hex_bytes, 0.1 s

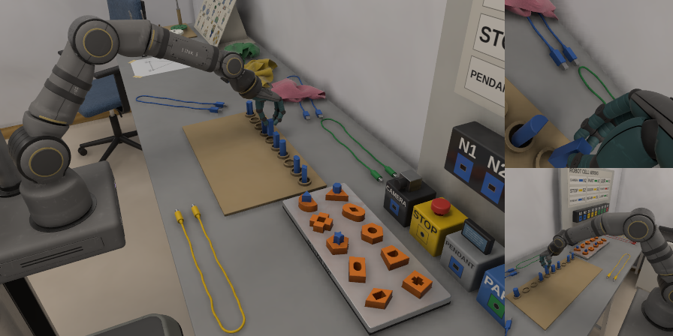R 7 563 1047, 0 100 0, 94 0 34, 10, tips 13 29 104, 20 52 105, 6 52 105. Base. Camera 635, -4 56 82, 100 7 0

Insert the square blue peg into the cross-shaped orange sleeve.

7357EC7737FD800869FFF800800800800800800800800800800800800
